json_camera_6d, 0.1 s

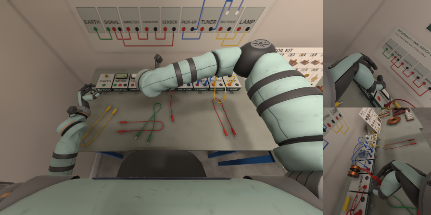R 24 -131 517, -17 -45 88, 87 35 34, 0, tips 15 30 89, 16 47 90, 6 38 53. L -291 -95 491, 65 -66 38, 76 56 -32, 11, tips 15 -23 90, 14 -57 91, 5 -37 62. Base. Head 0 55. Camera 577, 0 -50 -87
{"right": {"position": [0.024, -0.131, 0.517], "rotation": [0.462, -0.822, -0.332, 0.871, 0.350, 0.345], "gripper": 0.000, "thumb": [0.015, 0.030, 0.089], "index": [0.016, 0.047, 0.090], "middle": [0.006, 0.038, 0.053]}, "left": {"position": [-0.291, -0.095, 0.491], "rotation": [0.003, -0.499, -0.867, 0.760, 0.564, -0.322], "gripper": 0.011, "thumb": [0.015, -0.023, 0.090], "index": [0.014, -0.057, 0.091], "middle": [0.005, -0.037, 0.062]}, "base": [0.000, 0.000, 0.000], "head": [0.001, 0.962]}

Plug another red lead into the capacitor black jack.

{"right": {"position": [0.011, -0.146, 0.532], "rotation": [0.374, -0.834, -0.405, 0.897, 0.213, 0.387], "gripper": 0.000, "thumb": [0.018, 0.048, 0.078], "index": [0.020, 0.029, 0.076], "middle": [0.006, 0.038, 0.053]}, "left": {"position": [-0.291, -0.095, 0.491], "rotation": [0.004, -0.499, -0.867, 0.760, 0.564, -0.322], "gripper": 0.012, "thumb": [0.014, -0.023, 0.090], "index": [0.014, -0.057, 0.091], "middle": [0.005, -0.037, 0.062]}, "base": [0.000, 0.000, 0.000], "head": [0.000, 0.960]}
